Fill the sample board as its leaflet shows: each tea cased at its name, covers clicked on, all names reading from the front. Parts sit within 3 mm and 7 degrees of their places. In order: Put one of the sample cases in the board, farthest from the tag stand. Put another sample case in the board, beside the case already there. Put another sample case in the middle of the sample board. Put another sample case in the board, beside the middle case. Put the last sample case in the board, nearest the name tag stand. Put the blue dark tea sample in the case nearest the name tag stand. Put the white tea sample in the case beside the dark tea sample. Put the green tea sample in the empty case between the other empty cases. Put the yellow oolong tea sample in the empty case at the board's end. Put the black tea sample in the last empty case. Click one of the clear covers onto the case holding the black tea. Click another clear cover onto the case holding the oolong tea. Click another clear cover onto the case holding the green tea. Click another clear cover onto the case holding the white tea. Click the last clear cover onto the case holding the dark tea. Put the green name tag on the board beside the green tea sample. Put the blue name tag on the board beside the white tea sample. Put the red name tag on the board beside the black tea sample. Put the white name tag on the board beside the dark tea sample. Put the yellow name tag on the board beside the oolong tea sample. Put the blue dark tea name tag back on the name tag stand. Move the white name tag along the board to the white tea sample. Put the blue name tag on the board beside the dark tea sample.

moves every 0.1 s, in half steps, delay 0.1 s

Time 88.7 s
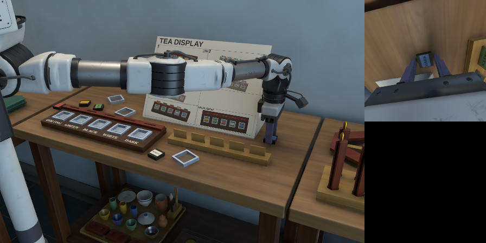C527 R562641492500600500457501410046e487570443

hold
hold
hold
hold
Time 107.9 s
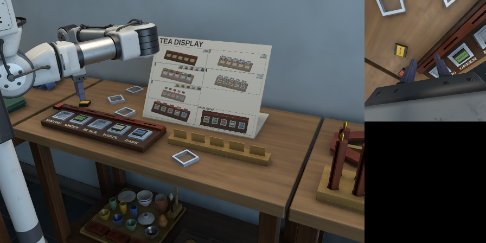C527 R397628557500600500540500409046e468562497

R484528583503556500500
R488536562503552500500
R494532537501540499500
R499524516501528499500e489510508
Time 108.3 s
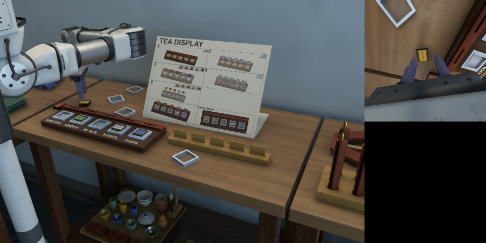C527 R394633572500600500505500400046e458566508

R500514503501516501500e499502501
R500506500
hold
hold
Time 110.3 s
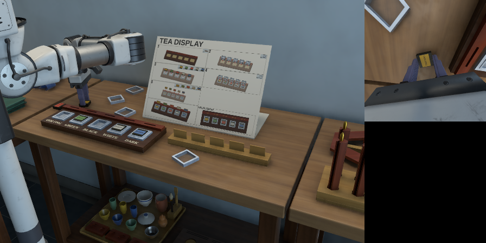C527 R394641574500600501491501400036e457570509

hold
R500494500
R500480500
R500468500500486500500
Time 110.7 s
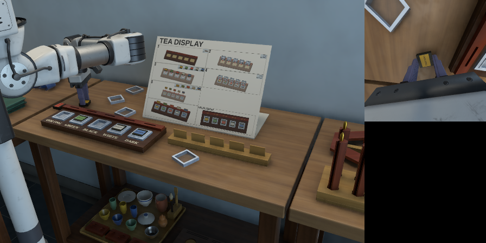C527 R394640574500600501491501400036e457570509

R499466499500460500500e501474501
R496466493500440500500
R496464484500432500500
R494464477500428500500
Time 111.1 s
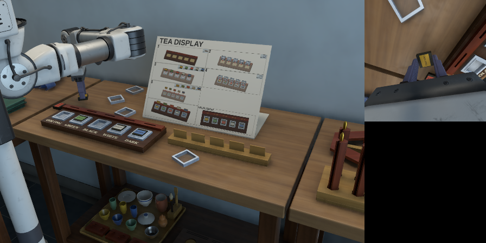C527 R394633573500600501523501403036e457566508

R492470469500428500500e511478492
R490478465499428499500e513478490
R490484462499426499500e511488489
R489490460499426501500e514496489
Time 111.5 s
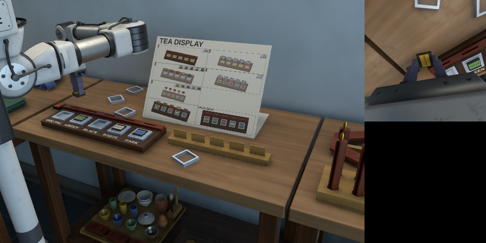C527 R392627567500600501565501424036e460562506

R489494458499428501500e513498487
R489496458500428500500e511498489
R489498458500428500500e509494489
R489500458500428500500
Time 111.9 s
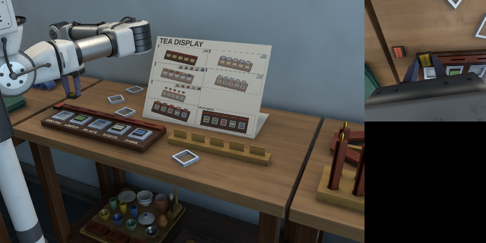C527 R390625557500600501597500475036e462561503

R489500458499428499500
R487500459499426499500
R489504458500426500500e509498492
R489506458500428500500e506496492
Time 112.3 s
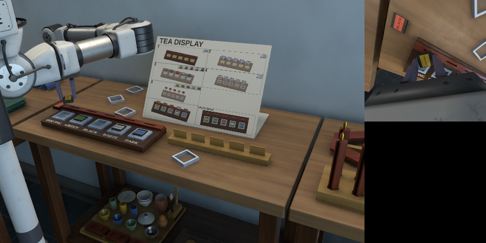C527 R387626548500600501596499529036e464561501

R489508458499428501500e507500493
R487512462499430501500e506506494
R490512470500436500500e504502496
R494516477500446500500e501506499
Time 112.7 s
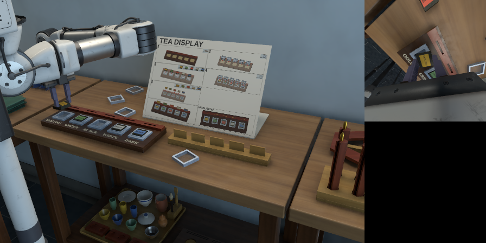C527 R385627541500600500572500569036e466561499

R499512490500460500500e501502499
R500508497500476500500
R499502499500490500500
hold
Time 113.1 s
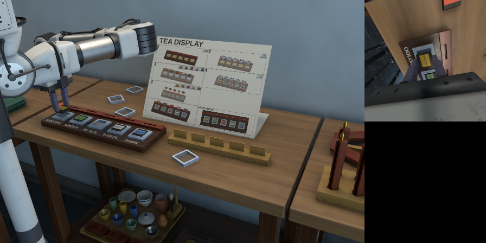C527 R384630538500600501547499588036e466562499

R500500500
R500500500500500500500
R500506500
R500514500
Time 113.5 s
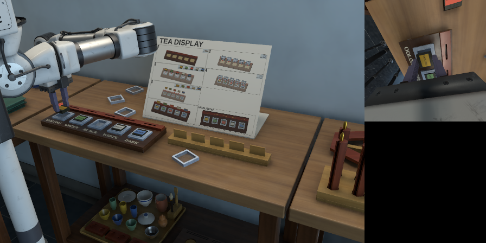C527 R384630538500600501547499588036e466562499

R500520500
R499518501
R499516501
R500516500
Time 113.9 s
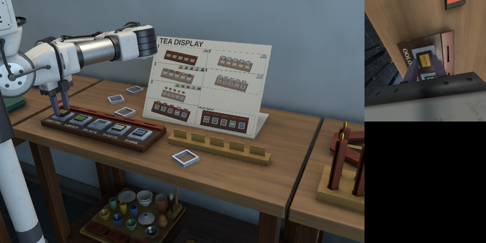C527 R384634538500600501547500588036e466564499

R500512500
R501506501
hold
hold
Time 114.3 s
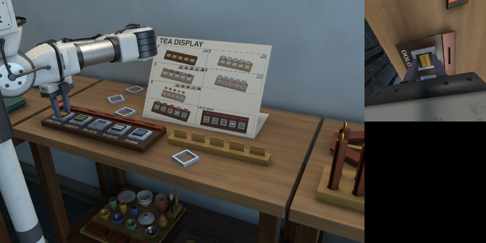C527 R384636538500600501547500588036e466565499

R500500500500500500510
hold
hold
hold
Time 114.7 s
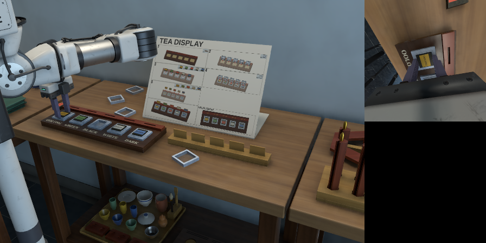C527 R384636538500600501547500588038e466565499

hold
hold
R500498500
R500486500
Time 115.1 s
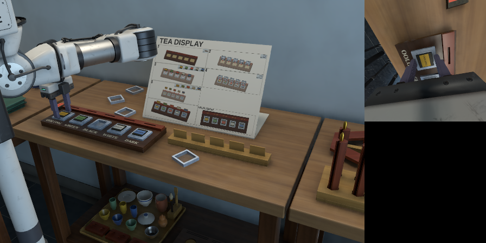C527 R384636538500600501547500588046e466565499

R499472504
R489464525
R479466549e472480534
R469478573e456486549
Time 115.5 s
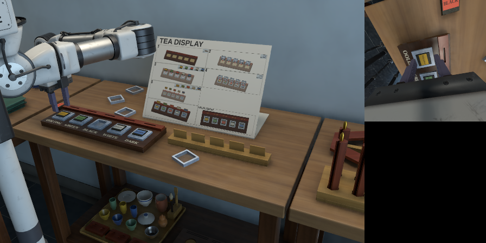C527 R383630541500600501547499588046e465563500

R461490586e445496558
R459502592e439506558
R460512590e439510549
R467526575e445518541
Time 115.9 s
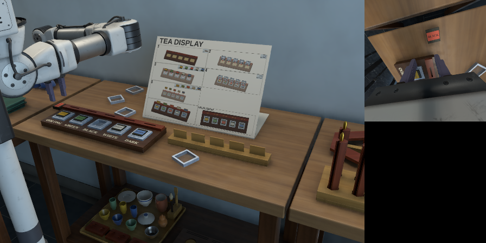C527 R375628557500600500547500588046e454562511

R476538555e455520531
R486538531
R494526511
R500512503
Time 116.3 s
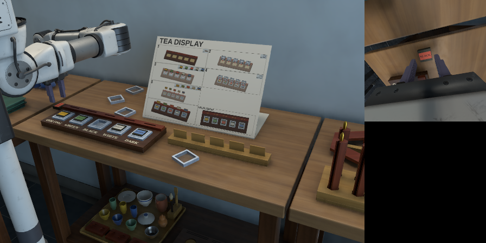C527 R370635570500600500547500588046e444565518

R500506500
hold
hold
R499510499
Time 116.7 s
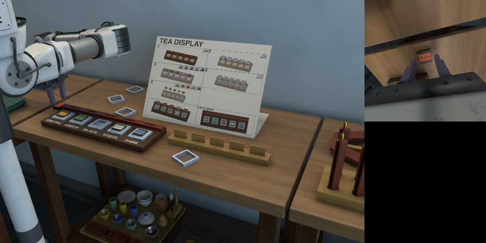C527 R370636570500600501547500588046e444566518

R499520499
R499522499
R500516500
R500512500
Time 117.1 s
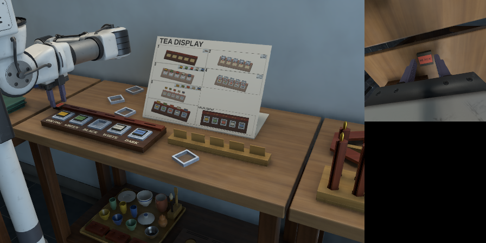C527 R369640570500600501547500588046e444568518

R500508500
hold
hold
hold
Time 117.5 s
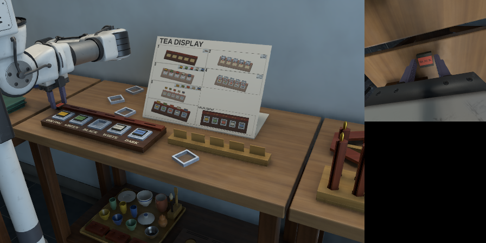C527 R370641570500600501547499588046e444569518

R500500500500500500481
hold
hold
hold
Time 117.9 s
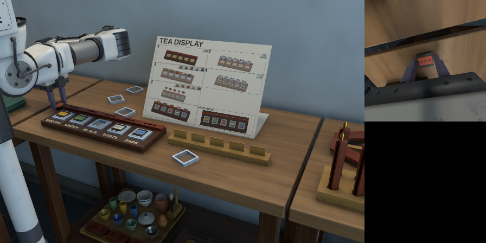C527 R370641570500600501547499588037e444569518

hold
hold
R500492500
R500480500
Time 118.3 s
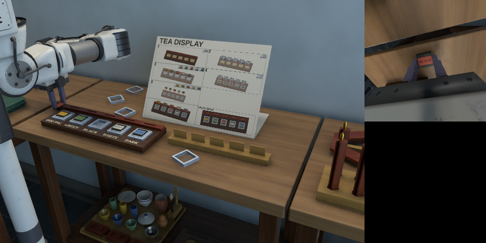C527 R370641570500600501547499588036e444569518

R507460493500512500500
R518442482500532500500e526464486
R537438463500548500500
R557450441500556500500
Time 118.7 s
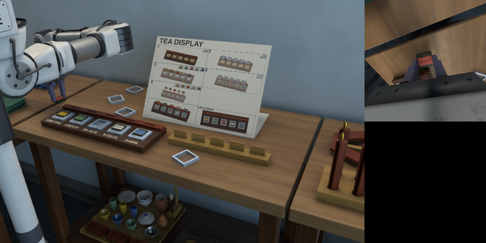C527 R372632567500600501560499580036e447565517

R573468428499560499500
R577482424497560500500e578486428
R578492423499560501500e574488418
R580500421500560500500e571494413
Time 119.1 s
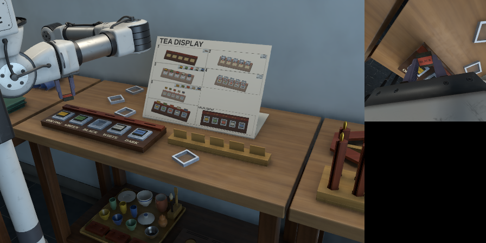C527 R385625554500600501585499552036e462561504

R580504418497560500500e566500407
R580498421497558500500e560494401
R578504420499558499500e554498396
R578504423500560500500e549498384
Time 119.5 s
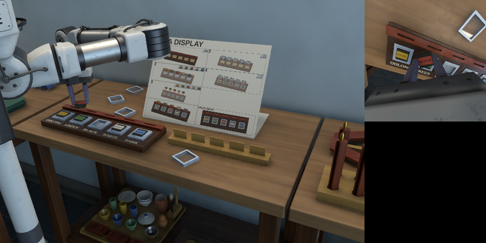C527 R405626535500600501600500505036e476559484

R574508427499558501500e540500387
R564514437499552501500
R547516454499544499500
R526520472499532499500
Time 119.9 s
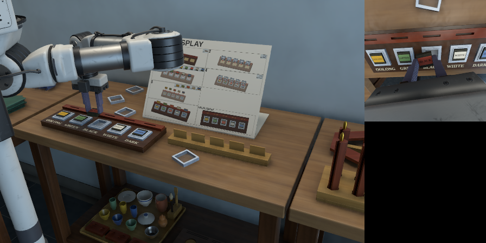C527 R418627522500600501595501468036e485559460

R511512489500520500500
R504506496
hold
hold
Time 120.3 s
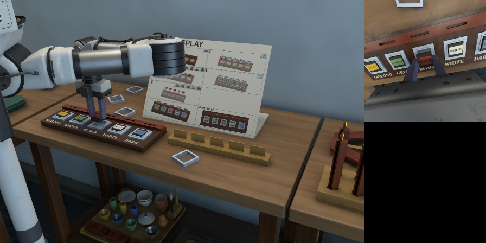C527 R422630518500600501588501453036e486562454

hold
R500510503
R500518503
R499520501
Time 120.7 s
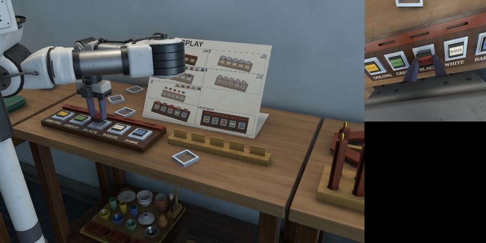C527 R422631518500600500588500453036e486562454

R499518499
R500516500
R500514500
R500508500
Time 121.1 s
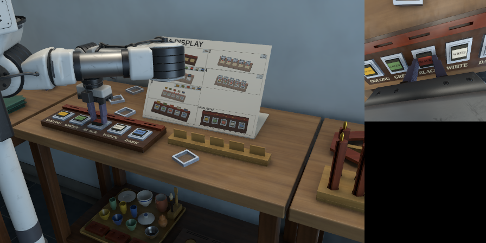C527 R422635518500600501588500453036e486564454

hold
R500500500
hold
R500500500500500500530
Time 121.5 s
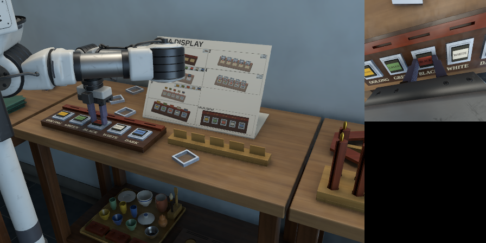C527 R422636518500600501588500453036e486565454

hold
hold
hold
hold
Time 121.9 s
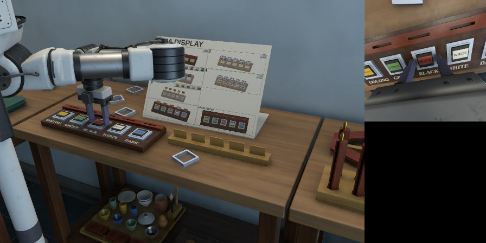C527 R422636518500600501588500453053e486565454

hold
R500498500
R500486500
R501472504
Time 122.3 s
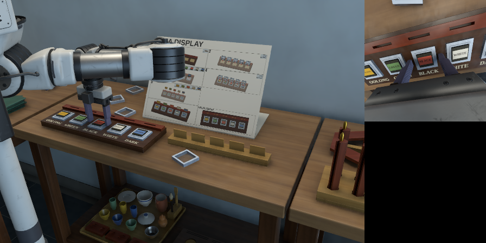C527 R422635518500600501588500453066e486565454

R514464526500506500500
R528466551500510500500
R539478574500512500500
R545492588500514500500e493492544
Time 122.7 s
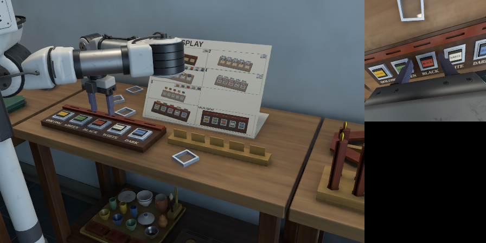C527 R426628525500600501586501449066e486562456

R548504594500514500500
R546512589500514500500
R539528574501514499500
R529542555501512499500
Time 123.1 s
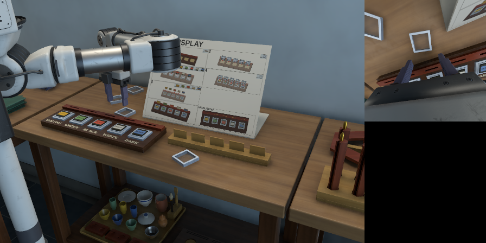C527 R435629545499600500580501440066e483563466

R517540531501510499500e494516517
R506528511501506499500
hold
R500504500500502500500
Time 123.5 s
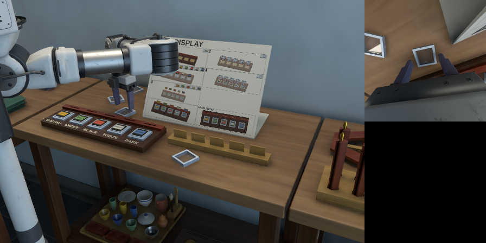C527 R438637550500600501576500435066e482566471

hold
R500500500500500500500
R499502499
R499514499
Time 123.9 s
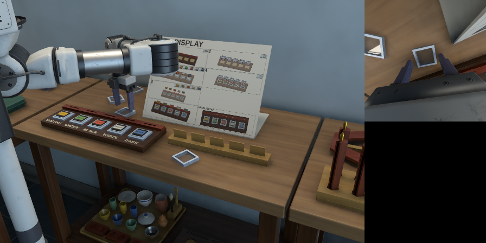C527 R438637550500600500576500435066e482567471

R500528500
R500530500
R500524500
R500512500
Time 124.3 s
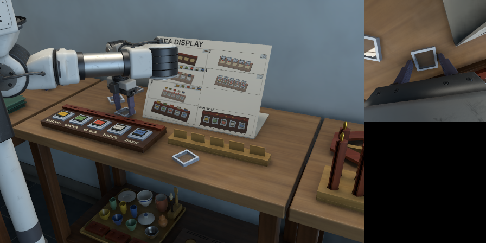C527 R438642550500600500576500435066e482569471

hold
hold
R500500500500500500479
hold
